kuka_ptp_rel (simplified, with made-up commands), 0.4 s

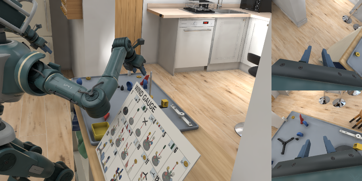R joints 138 97 -109 118 -96 78 21, 432 -445 1010, 67 2 -74, 2 -100 0, 44. L joints 137 69 -122 138 -110 70 72, 433 250 967, 68 0 -74, 0 -100 0, 36. Torso joints 269. Base. Camera -549 -1120 1450, 74 52 -41, 59 -81 4

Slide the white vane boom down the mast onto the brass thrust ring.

R: PTP_REL {A1 -0.61, A2 -0.66, A3 -0.24, A4 -3.18, A5 1.30, A6 -0.85, A7 -3.45}
R: GRIP(37.4)
L: PTP_REL {A1 -0.06, A2 -0.22, A3 0.02, A4 -0.08, A5 0.01, A6 0.00, A7 0.12}
SET_base({forward 0.1, left 0.4, turn_left -0.06})
